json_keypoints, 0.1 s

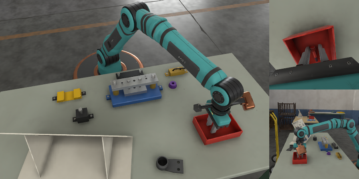R 957 204 22, 0 0 -100, -99 16 0, 28. Base. Camera 1306 -265 810, -63 23 -74, 37 93 -3
{"arm": {"points": [956.8, 204.1, 141.7, 980.3, 200.0, 21.7, 933.0, 207.9, 21.7]}, "base": [0.0, 0.0, 0.000]}

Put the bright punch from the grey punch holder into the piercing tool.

{"arm": {"points": [952.4, 194.8, 183.5, 976.0, 190.7, 63.5, 928.7, 198.6, 63.5]}, "base": [-0.1, 0.0, 0.000]}
